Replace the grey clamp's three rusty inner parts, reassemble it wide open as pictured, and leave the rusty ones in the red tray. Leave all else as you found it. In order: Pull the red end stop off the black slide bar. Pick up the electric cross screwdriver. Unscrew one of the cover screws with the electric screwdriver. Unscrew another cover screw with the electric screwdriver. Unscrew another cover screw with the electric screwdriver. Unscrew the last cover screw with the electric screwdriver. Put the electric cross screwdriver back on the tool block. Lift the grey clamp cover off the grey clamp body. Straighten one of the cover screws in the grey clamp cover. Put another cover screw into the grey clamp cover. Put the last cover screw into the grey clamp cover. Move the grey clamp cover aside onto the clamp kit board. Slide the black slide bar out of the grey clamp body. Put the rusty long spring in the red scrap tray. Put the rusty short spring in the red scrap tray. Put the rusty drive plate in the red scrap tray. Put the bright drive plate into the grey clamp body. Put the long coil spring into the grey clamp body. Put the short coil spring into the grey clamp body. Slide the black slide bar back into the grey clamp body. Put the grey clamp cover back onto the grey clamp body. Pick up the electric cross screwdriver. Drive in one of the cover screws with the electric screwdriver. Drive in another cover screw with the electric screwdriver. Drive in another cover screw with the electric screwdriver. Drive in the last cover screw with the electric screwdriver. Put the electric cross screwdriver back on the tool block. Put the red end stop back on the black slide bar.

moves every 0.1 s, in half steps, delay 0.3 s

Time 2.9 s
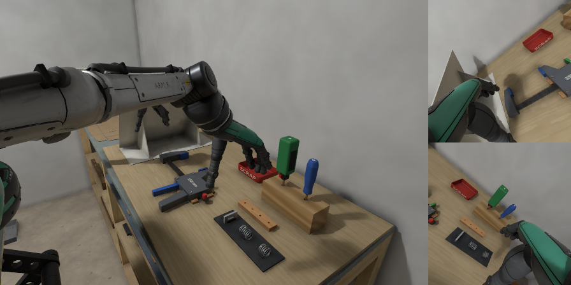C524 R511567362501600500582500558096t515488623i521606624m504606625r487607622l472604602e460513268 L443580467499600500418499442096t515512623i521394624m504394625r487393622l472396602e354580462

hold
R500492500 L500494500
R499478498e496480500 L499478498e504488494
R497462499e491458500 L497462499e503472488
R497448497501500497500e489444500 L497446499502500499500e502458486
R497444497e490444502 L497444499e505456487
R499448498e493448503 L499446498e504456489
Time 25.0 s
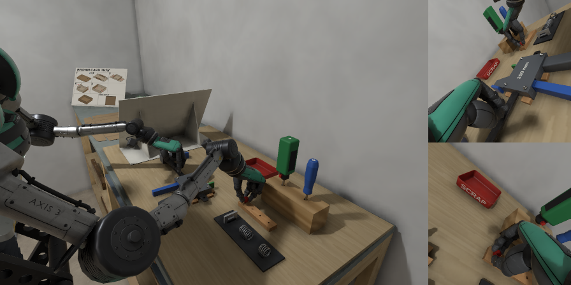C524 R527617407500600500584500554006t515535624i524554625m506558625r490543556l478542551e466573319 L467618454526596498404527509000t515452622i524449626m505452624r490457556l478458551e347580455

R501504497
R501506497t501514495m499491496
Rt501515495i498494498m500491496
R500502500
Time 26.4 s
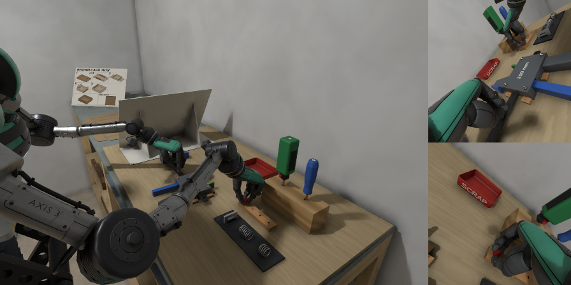C524 R526618407500600500584500554008t515535624i524555625m506559626r490543556l478542551e466574319 L467618454526596498404527509000t515452622i524449626m505452624r490457556l478458551e347580455

Rt500495500i500507500m500505500r500499501l500499501
Rt500490500i500514500m500510500r500499502l500500503
Rr500499505l500499503
Ri500507500r500499504l501498506
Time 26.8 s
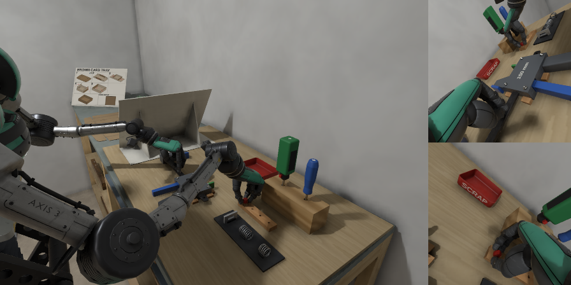C524 R526618407500600500584500554013t515532624i524559625m506562626r490543556l478542551e466574319 L467618454526596498404527509000t515452622i524449626m505452624r490457556l478458551e347580455

Rr500499507
Rr500499505l500500503
Rr500499504l500500502
Rr500500502
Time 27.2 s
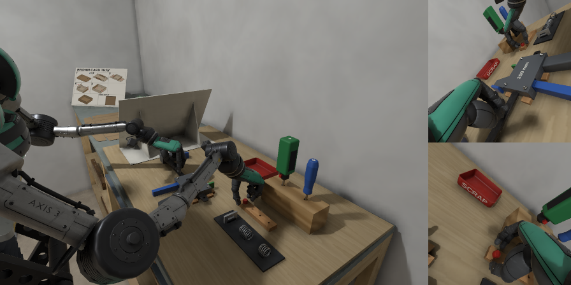C524 R526618407500600500584500554033t515523624i524571625m506571626r490541561l478540556e466574319 L467618454526596498404527509000t515452622i524449626m505452624r490457556l478458551e347580455

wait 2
R500480500
R500456500t500497500i500502500m500503499e514486496
R502440499499500498500t500492500i500508500m500508499e516482493
R501432497501500497500t500487500i500513500m500513500e516482493
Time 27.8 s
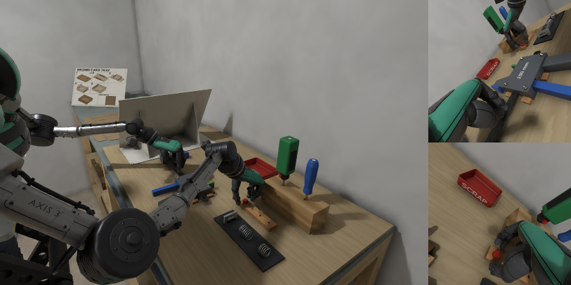C524 R526618407500600500584500554034t515522624i524571625m506571626r490540566l478539559e466574319 L467618454526596498404527509000t515452622i524449626m505452624r490457556l478458551e347580455

R501416493503500497500t500483500i500516500m500516500
R503402488504500494500t500487500i500513500m500512500
R503396488504500494500i500507500m500507500
R503396488504500494500
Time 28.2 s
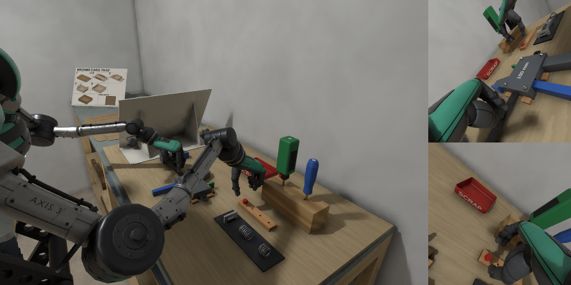C524 R526607407501600500584499554049t515515624i524579625m507579625r490540566l478539559e469571318 L467618454526596498404527509000t515452622i524449626m505452624r490457556l478458551e347580455

R503394488504500494500
R505396487504500494500
R514398492504500494500
R530406498504500494500
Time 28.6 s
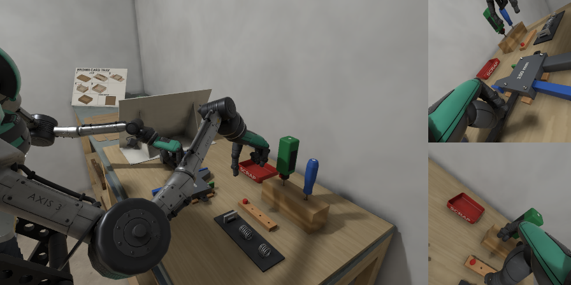C524 R527586405506600504584493554074t515502624i524591626m507591625r490540566l478539559e472566315 L467618454526596498404526509000t515452622i524449626m505452624r490457556l478458551e347580455

R558432512498500501500
R586464525493500510500
R596490534492500512500
R594508535491500510500
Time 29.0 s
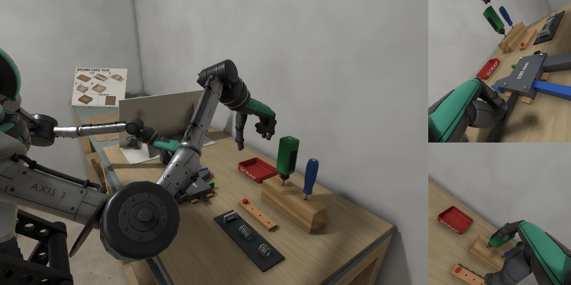C524 R530564403511599507584487553075t515502624i524592626m507592625r490540566l478539559e476559317 L467618454526596498404527509000t515452622i524449626m505452624r490457556l478458551e347580455

R576512528494500507500
R552510518497502503500
R528506509498502501500
hold
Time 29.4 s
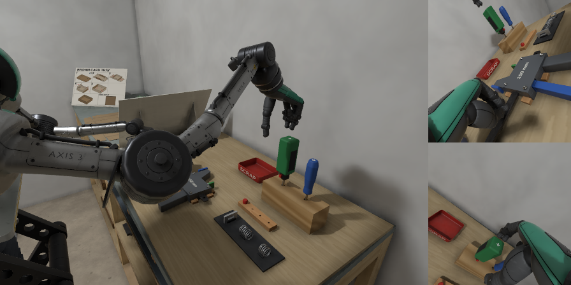C524 R548560408502600501584497554074t515502624i524592626m507592625r490540566l478539559e479545332 L467618454526596498404526509000t515452622i524449626m505452624r490457556l478458551e347580455

hold
hold
hold
hold
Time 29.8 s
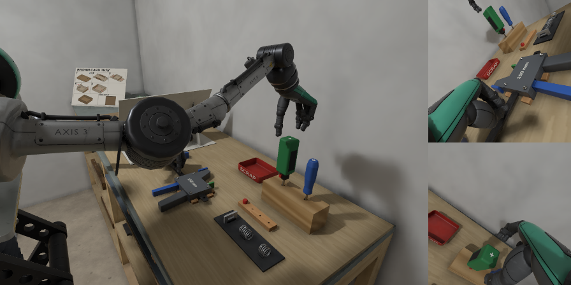C524 R555561411499600500584501554074t515502624i524592626m507592625r490540566l478539559e478538340 L467618454526596498404526509000t515452622i524449626m505452624r490457556l478458551e347580455

R503502501
hold
hold
hold
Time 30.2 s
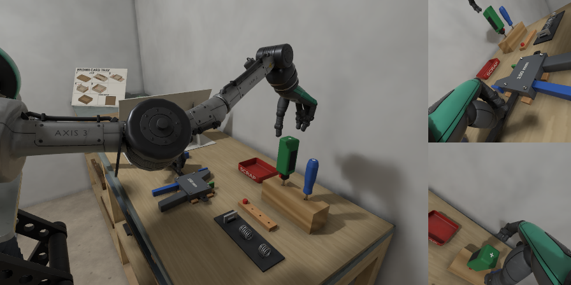C524 R555562410500600500584500554074t515502624i524592626m507592625r490540566l478539559e478538340 L467618454526596498404526509000t515452622i524449626m505452624r490457556l478458551e347580455

R499520503
R499540503500498500500
R501548502
R501544502
R500542500
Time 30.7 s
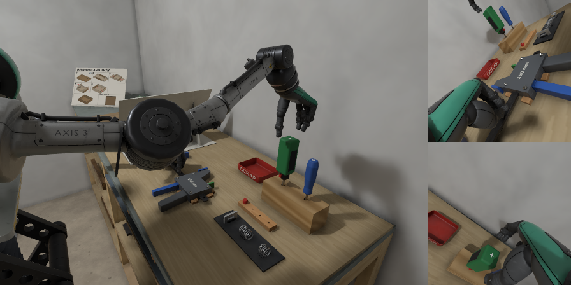C524 R555563411500600500584500553074t515502624i524592626m507592625r490540566l478539559e478539340 L467618454526596498404526509000t515452622i524449626m505452624r490457556l478458551e347580455

R500536500
R500520500
R500508500
hold
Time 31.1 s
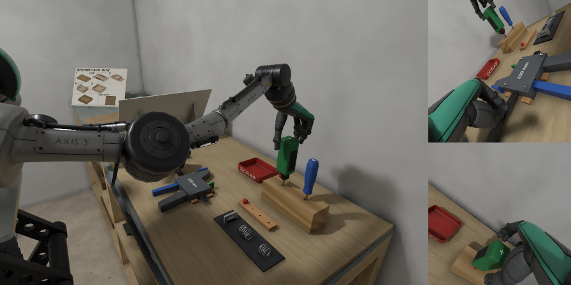C524 R555573411500600500584500554074t515502624i524592626m507592625r490540566l478539559e477544339 L467618454526596498404526509000t515452622i524449626m505452624r490457556l478458551e347580455

Rt500503500i500498500m500497500
Rt500509500i500493500m500492500
Rt500512500i500489500m500488500
Rt500512500i500489500m500488500
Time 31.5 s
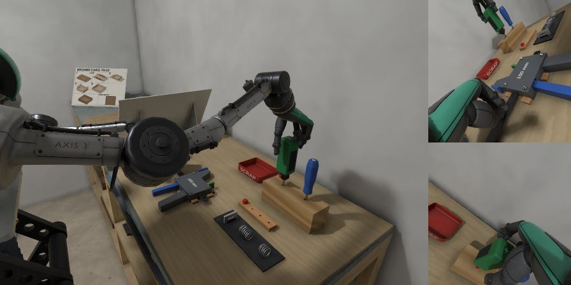C524 R555575411500600500584500554074t515502624i524591626m507592625r490540566l478539559e477545339 L467618454526596498404526509000t515452622i524449626m505452624r490457556l478458551e347580455

Rt500511500i500489500m500488500
Rt500510500i500488500m500488500
Rt500509500i500488500m500489500
Rt500497500i500497500m500500499
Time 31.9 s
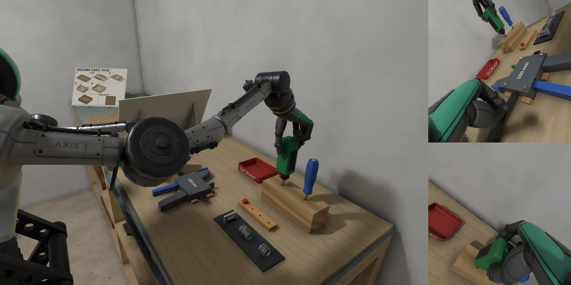C524 R555576411500600500584500554049t515515624i524579626m507578625r490540566l478539559e477545339 L467618454526596498404526509000t515452622i524449626m505452624r490457556l478458551e347580455

Rt501515497i499495498m499494497r500500499l501500499
Rt503531491i498488496m499487495r500500497l501500497
Rt504542484i498481494m499481493
Rt504539485r500500497l501500497
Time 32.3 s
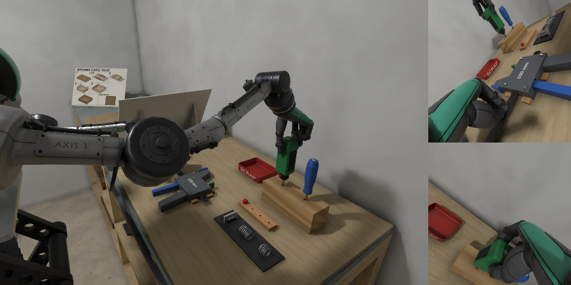C524 R555575411500600500584500554040t515517625i524571626m507572626r490540566l478539559e477545339 L467618454526596498404526509000t515452622i524449626m505452624r490457556l478458551e347580455

Rt504540485i498478494m499479492r500500497
Rl500501498
Rr500500497l500500498
hold
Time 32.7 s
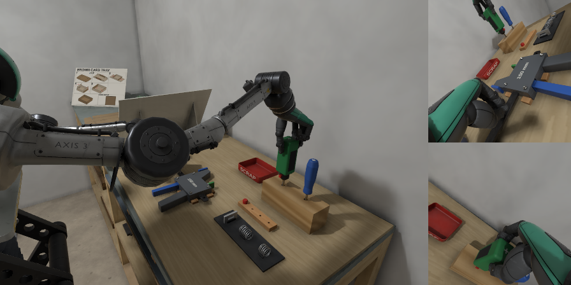C524 R555576411500600500584500554035t515521624i524572625m506571625r490540562l479539556e477545339 L467618454526596498404526509000t515452622i524449626m505452624r490457556l478458551e347580455

Rr500501497l500501498
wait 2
Rr499501498l500501499
R500498500
hold
Rr500502499
hold
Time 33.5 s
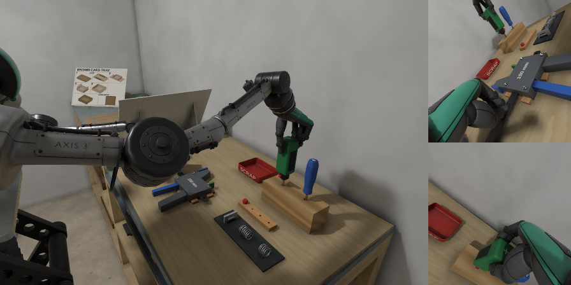C524 R555576411500600500584500554035t515520624i525571626m506571625r490542557l478541552e477545339 L467618454526596498404526509000t515452622i524449626m505452624r490457556l478458551e347580455

hold
R500478500
R500456500
R500438500
R500434500
R500432500
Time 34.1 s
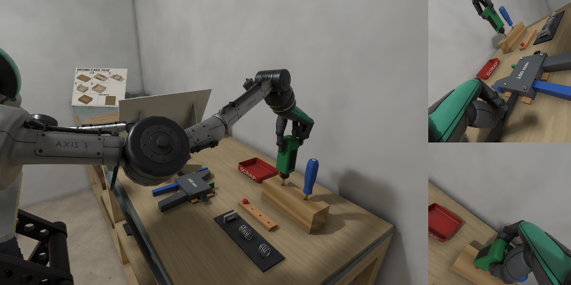C524 R555573411500600500584500554035t515520624i525571626m506571625r490543556l478542551e477545339 L467618454526596498404526509000t515452622i524449626m505452624r490457556l478458551e347580455

R495436502e505462502
R472448506500492500500
R445462509500484500500
R419486514500478500500
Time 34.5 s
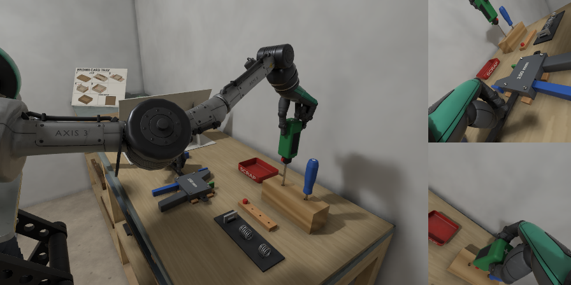C524 R555560411500600500584500554035t515520624i525571626m506571625r490543556l478542551e478538340 L467618454526596498404526509000t515452622i524449626m505452624r490457556l478458551e347580455

R403502519498474501500
R396512522498472501500t504539486i497479494m500480493
R396510522498470501500
R393510521499470503500
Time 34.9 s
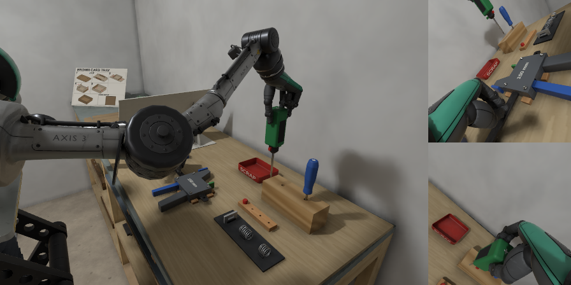C524 R543554413501600500577499564035t515520624i525571626m506571625r490543556l478542551e479540336 L467618454526596498404526509000t515452622i524449626m505452624r490457556l478458551e347580455

R393510521499470503500
R393512521498472501500t504537487i497480494m499481493
R398512521500472500500i497481494
R411516518501474502500t504536487m498482493
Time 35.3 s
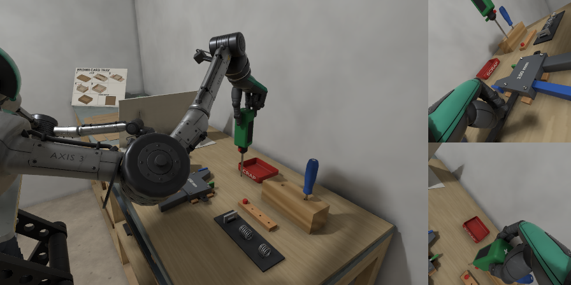C524 R521557418501600499562500579035t515520624i525571626m507571626r490543556l478542551e478549332 L467618454526596498404526509000t515452622i524449626m505452624r490457556l478458551e347580455

R430522516499478503500m498482493
R458532510
R480534504
R494524501
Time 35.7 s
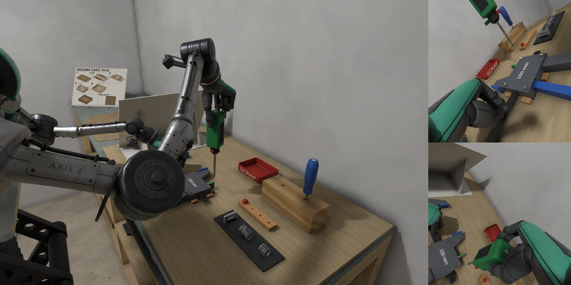C524 R501560422502600499546500589036t515520624i524571626m507571626r490543556l478542551e476556331 L467618454526596498404526509000t515452622i524449626m505452624r490457556l478458551e347580455

hold
hold
hold
R502502504500498500500
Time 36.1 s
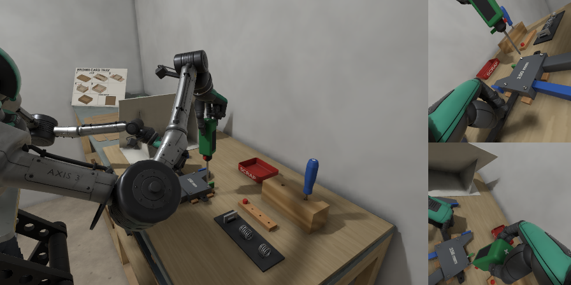C524 R497566423501600498543501590036t515520624i524571626m506571626r490543556l478542551e474560330 L467618454526596498404526509000t515452622i524449626m505452624r490457556l478458551e347580455

R502508505
R502508504
R501506502502500499500
R500508500
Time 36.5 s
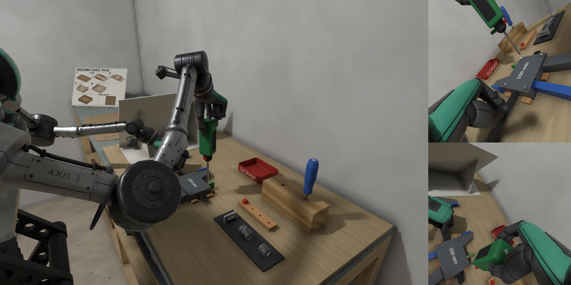C524 R497566423501600498542501591036t515520624i524571626m506571626r490543556l478542551e474560330 L467618454526596498404526509000t515452622i524449626m505452624r490457556l478458551e347580455

R500514500
R500518500
R500520500
R499520503t505538486m499481493
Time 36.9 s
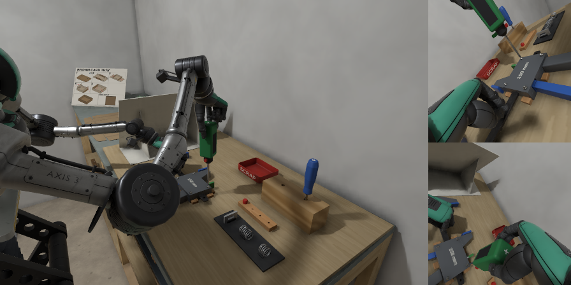C524 R497569424502600499542500591036t515520624i524571626m506571626r490543556l478542551e473561330 L467618454526596498404526509000t515452622i524449626m505452624r490457556l478458551e347580455

R497520503t505540485i497480494
R498520501i497479494m499480493
R500520496
R504520494
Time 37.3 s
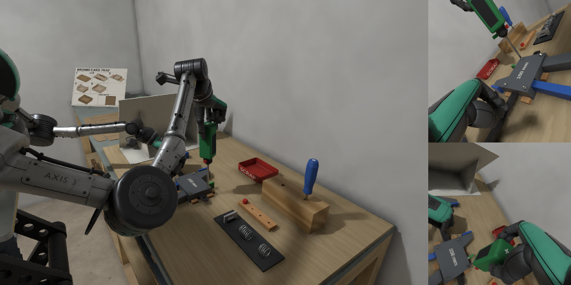C524 R497570424502600500542499591035t515520624i524571625m506571625r490543556l478542551e473562329 L467618454526596498404527509000t515452622i524449626m505452624r490457556l478458551e347580455

R506520495
R508520499
R509520500
R506520504
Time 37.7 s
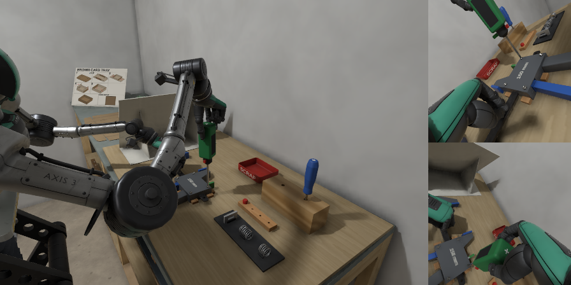C524 R497569424502600500542499591035t516520624i523571625m505570625r490543556l478542551e473562329 L467618454527596498404527509000t515452622i524449626m505452624r490457556l478458551e347580455

R502520505
R498522505t503540485
R496522502
R499522498t504540485m500480492
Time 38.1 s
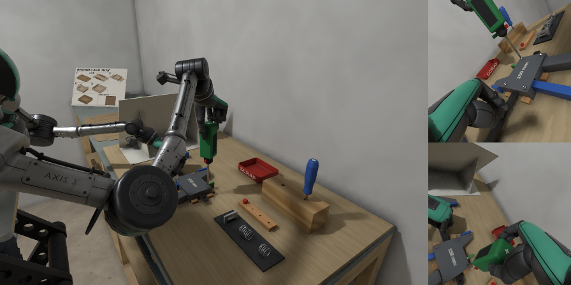C524 R498569424502600500542499591035t516520624i523571626m505570625r490543556l478542551e473561329 L467618454526596498404527509000t515452622i524449626m505452624r490457556l478458551e347580455

R503522497
R505522496
hold
hold
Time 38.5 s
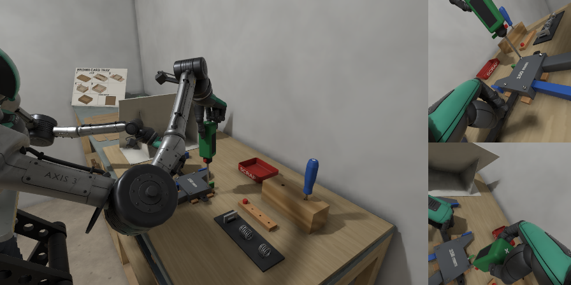C524 R497569424502600500542499591035t516520624i523571626m506570625r490543556l478542551e473561330 L467618454527596498404527509000t515452622i524449626m505452624r490457556l478458551e347580455

hold
hold
hold
hold
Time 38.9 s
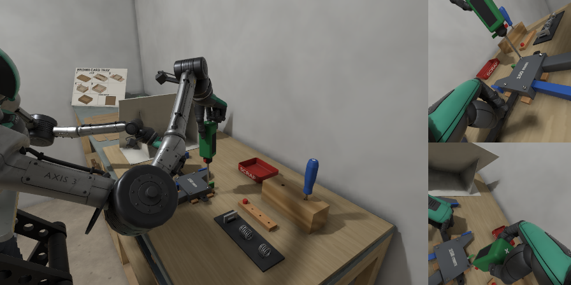C524 R497569424502600500542499591035t516520624i523571626m506570625r490543556l478542551e473561330 L467618454527596498404527509000t515452622i524449626m505452624r490457556l478458551e347580455

hold
hold
hold
hold
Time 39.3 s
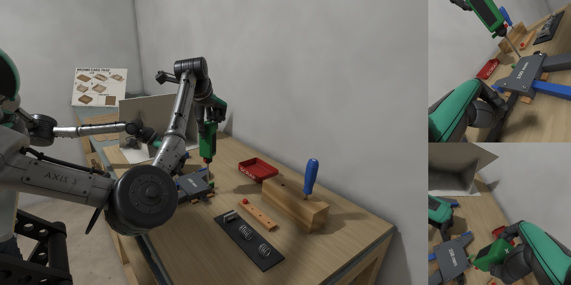C524 R497569424502600500542499591035t516520624i523571626m506570625r490543556l478542551e473561330 L467618454527596498404527509000t515452622i524449626m505452624r490457556l478458551e347580455

hold
hold
hold
hold
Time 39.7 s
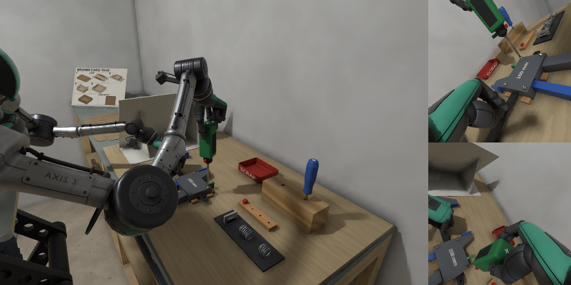C524 R497569424502600500542499591035t516520624i523571626m506570625r490543556l478542551e473561330 L467618454526596498404527509000t515452622i524449626m505452624r490457556l478458551e347580455

R502520499
R502506499
R501490497
R493478494
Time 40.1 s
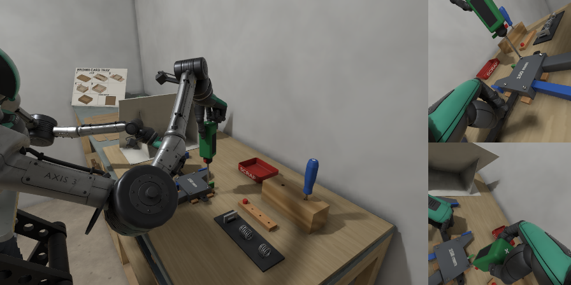C524 R497569424502600500542499591035t516520624i523571626m506570625r490543556l478542551e473561330 L467618454526596498404527509000t515452622i524449626m505452624r490457556l478458551e347580455

R478468486
R457480473
R444496463
R447506465
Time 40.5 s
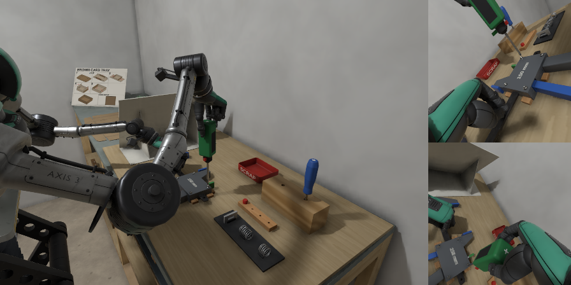C524 R496566423501600499542500591035t516520624i523571626m506570625r490543556l478542551e473561330 L467618454526596498404526509000t515452622i524449626m505452624r490457556l478458551e347580455

R457504473
R476502485e500502485
hold
hold
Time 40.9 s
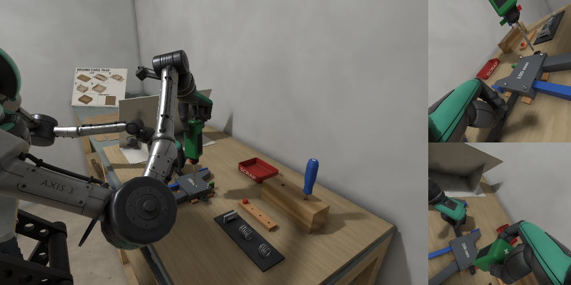C524 R486566416502600500542500591035t516520624i523571626m506570625r490543556l478542551e473564325 L467618454526596498404526509000t515452622i524449626m505452624r490457556l478458551e347580455

hold
R500504500500498500500
R500508500500496500500
R500508500500496500500
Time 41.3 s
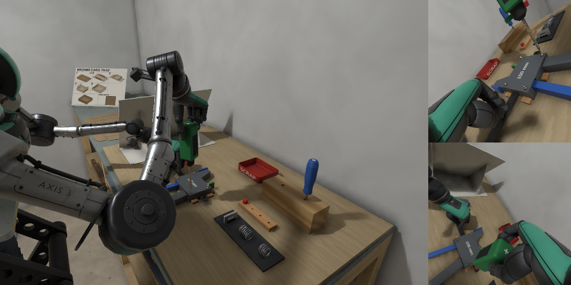C524 R484566415502600499542500591035t516520624i523571626m506570625r490543556l478542551e472564323 L467618454526596498404526509000t515452622i524449626m505452624r490457556l478458551e347580455

R500506500
R498510501
R498514501
R500516500
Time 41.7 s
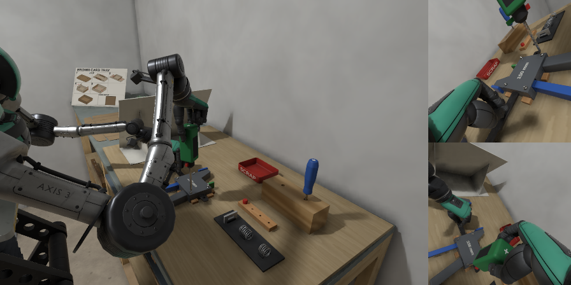C524 R484568415502600499540500592035t516520624i523571626m506570625r490543556l478542551e472565322 L467618454526596498404526509000t515452622i524449626m505452624r490457556l478458551e347580455

R500518500
R499518503
R497518503
R498518501
